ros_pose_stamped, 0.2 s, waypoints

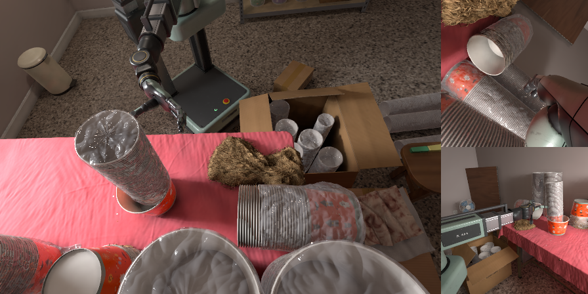R 605 -496 966, 53 -84 2, 84 53 -9, 96, tips 15 -36 106, 21 129 107, 4 131 108, -13 130 105. Camera 1032 -534 1450, -43 23 -87, 66 74 -13
pose: {position: {x: 0.6046, y: -0.4955, z: 0.9656}, orientation: {x: 0.308, y: 0.627, z: -0.374, w: 0.610}}
gripper: {position: 0.0960}
thumb: {thumb_x: 0.0146, thumb_y: -0.0363, thumb_z: 0.1061}
index: {index_x: 0.0212, index_y: 0.1294, index_z: 0.1071}
middle: {middle_x: 0.0041, middle_y: 0.1305, middle_z: 0.1081}
ring: {ring_x: -0.0127, ring_y: 0.1305, ring_z: 0.1048}

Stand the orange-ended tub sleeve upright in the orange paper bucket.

finished: true
